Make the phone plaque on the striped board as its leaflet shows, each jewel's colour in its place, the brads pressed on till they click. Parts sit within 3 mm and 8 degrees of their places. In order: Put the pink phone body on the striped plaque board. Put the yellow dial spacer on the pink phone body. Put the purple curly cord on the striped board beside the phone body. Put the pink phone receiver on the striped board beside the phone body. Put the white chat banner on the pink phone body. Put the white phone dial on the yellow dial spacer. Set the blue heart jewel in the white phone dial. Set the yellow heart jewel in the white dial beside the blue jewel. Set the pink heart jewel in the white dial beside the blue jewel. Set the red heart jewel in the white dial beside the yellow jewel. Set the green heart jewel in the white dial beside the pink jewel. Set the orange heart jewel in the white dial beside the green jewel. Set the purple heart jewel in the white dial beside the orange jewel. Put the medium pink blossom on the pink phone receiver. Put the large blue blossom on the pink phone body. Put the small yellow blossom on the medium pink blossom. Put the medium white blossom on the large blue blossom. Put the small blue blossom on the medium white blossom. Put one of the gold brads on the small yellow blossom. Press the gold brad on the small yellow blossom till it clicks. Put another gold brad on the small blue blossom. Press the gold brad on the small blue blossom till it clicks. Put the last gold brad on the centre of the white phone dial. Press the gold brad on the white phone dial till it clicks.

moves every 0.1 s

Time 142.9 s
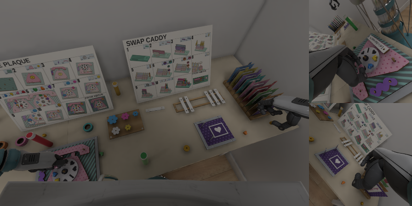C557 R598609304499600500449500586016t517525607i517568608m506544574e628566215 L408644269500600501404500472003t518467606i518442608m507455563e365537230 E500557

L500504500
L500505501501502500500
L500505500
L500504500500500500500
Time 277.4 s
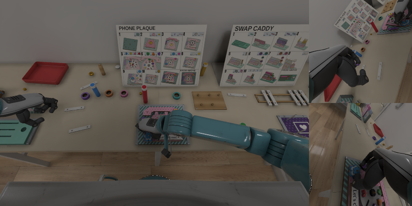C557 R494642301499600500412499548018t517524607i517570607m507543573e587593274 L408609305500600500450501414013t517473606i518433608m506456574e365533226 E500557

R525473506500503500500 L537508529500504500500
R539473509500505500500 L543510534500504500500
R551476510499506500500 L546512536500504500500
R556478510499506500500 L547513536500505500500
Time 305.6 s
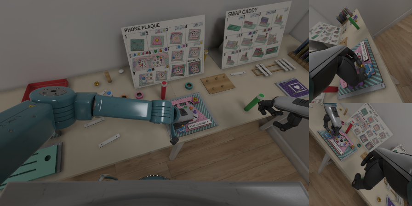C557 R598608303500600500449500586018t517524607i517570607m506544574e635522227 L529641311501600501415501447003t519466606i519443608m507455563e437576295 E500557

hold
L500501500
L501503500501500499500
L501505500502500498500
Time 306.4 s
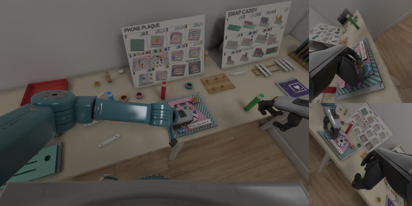C557 R598608303500600500449500586018t517524607i517570607m506544574e635522227 L529643311503600502415504447002t518466606i521443608m507455563e436579293 E500557

L500504499
L500503499
hold
hold
hold
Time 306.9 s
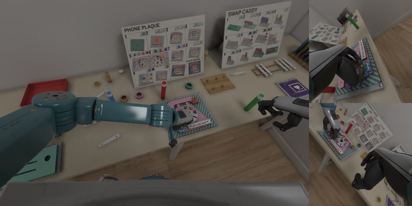C557 R598608303500600500449500586018t517524607i517570607m506544574e635522227 L529644311503600502415504447002t518466606i521443608m507455563e436579293 E500557

Lt501494497i500507496
Lt501500500i500501500
Lt500501500i500499500
Lt500502500i500498500
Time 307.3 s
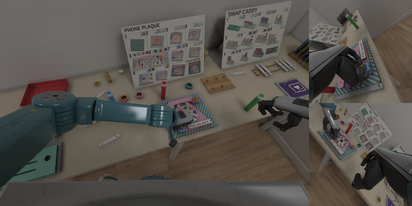C557 R598608303500600500449500586018t517524607i517570607m506544574e635522227 L529645311503600502415504447004t518467607i521441609m507455563e437579293 E500557

Lt500503501i500498499
Lt500504501i500498499
Lt500504500i500497500
Lt500501499i499496500m500501504
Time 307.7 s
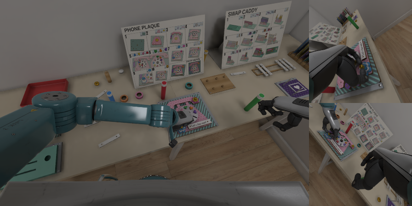C557 R598608303500600500449500586018t517524607i517570607m506544574e635522227 L529645311503600502415504447010t518471607i521438608m507455563e436579293 E500557

Lt500499499i498497500m500501506
hold
L500499501i498500500m500500506
L500497500m500500505
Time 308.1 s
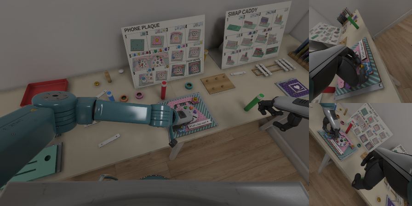C557 R598608303500600500449500586018t517524607i517570607m506544574e635522227 L529644311503600502415504447009t518470606i518436608m507456570e436579293 E500557

L500494500499500501500m500501505
L500493500498500502500
L500494499498500503500
hold
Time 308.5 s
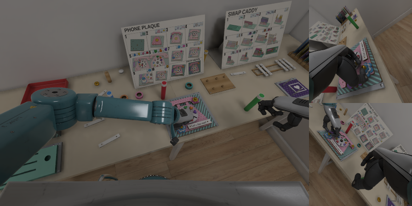C557 R598608303500600500449500586018t517524607i517570607m506544574e635522227 L529642311500600500415500447008t518470606i518436608m507457574e437577294 E500557

hold
hold
Lt500495500i501505500
hold
Li501505500
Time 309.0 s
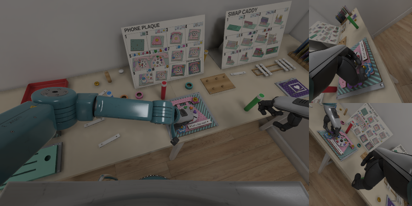C557 R598608303500600500449500586018t517524607i517570607m506544574e635522227 L529642311500600500415500447003t518466606i519441608m507457574e437577294 E500557

Li500505500
Li500505500
Lt499498500i500505500
Lt500497500i501505499
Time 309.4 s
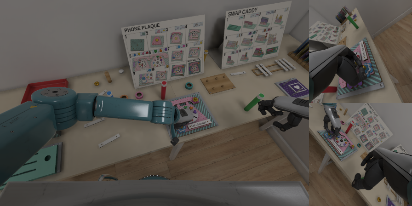C557 R598608303500600500449500586018t517524607i517570607m506544574e635522227 L529642311500600500415500447000t518464606i519446608m507457574e437577294 E500557

Lt500497500
Lt500497500
Lt500496500i500501500
L500501500t500496500
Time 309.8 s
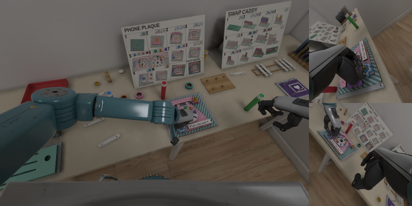C557 R598608303500600500449500586018t517524607i517570607m506544574e635522227 L529642311500600500415500447000t518461607i519448608m507457574e437577294 E500557

L500503501t500495500
L500504501t500498498i500503498m500500499
L500505500t501497497i501505497m500500498
L500507500500500500500t501492495i502509495m500500497
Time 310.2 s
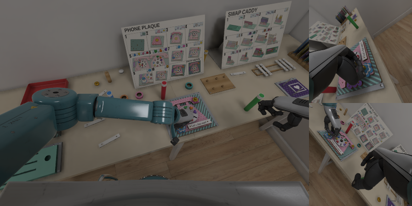C557 R598608303500600501449500586018t517524607i517570607m506544574e635522227 L530643311500600500415500447000t517460605i519449607m507457573e438577294 E500557

L499509500t502488493i503512493m500500497
L499510500m500500497
Lm500500497
L499506499i502511494m500500497
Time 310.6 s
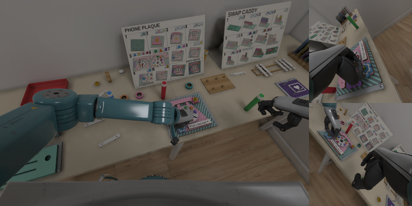C557 R598608303500600501449500586018t517524607i517570607m506544574e635522227 L530643312501600500415501448000t517460605i520450606m507457569e438578294 E500557

L498502499m500500497
L499499500m500500497
L499496500m500500497
L499495500i502511493m500500497
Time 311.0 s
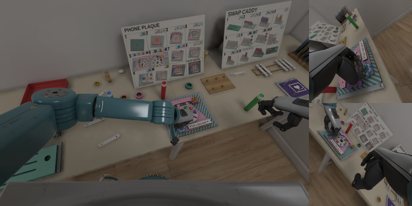C557 R598608303500600500449500586018t517524607i517570607m506544574e635522227 L529642311500600500415500447000t517460606i520450607m507457565e437577294 E500557

Lt502487493m500499498
hold
Lm500499499
Lt502487492
L500497500
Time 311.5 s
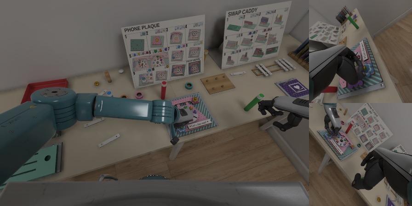C557 R598608303500600500449500586018t517524607i517570607m506544574e635522227 L529641311500600500415500447000t517459606i520450607m507455563e437577294 E500557

L498493499
L490490499500499500500t502489493i502509493m500500501
L478489499500497500500t501499497i500498497m499501505e478493502
L464489499500496500500t500510499i498486500m499501509e466492500
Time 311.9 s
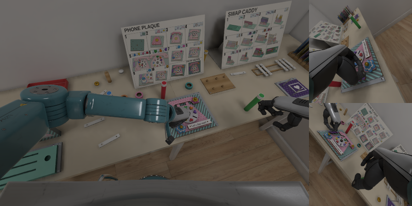C557 R598608303500600501449500586018t517524607i517570607m506544574e635522227 L523637311500600500416500445000t518459605i519448606m506456566e432575295 E500557

L453490498500495500500t500513500i498483501m500501505e455492495
L445490497500494500500t499513503m500500502e448492489
L440490496500493500500t500507501m500500502e444490484
L438491496499493500500m500500504e444487479
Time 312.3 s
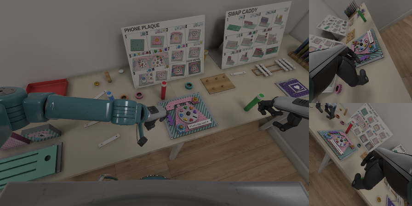C557 R598609303500600500449500586018t517524607i517570607m506544574e635522227 L499632309501600501422501438013t517473606i517432608m506457571e410572290 E500557

L438491496499493501500m500500504e445483475
L438491496500493501500e447480470
L438492496500493501500i500501500
L437492496499493500500
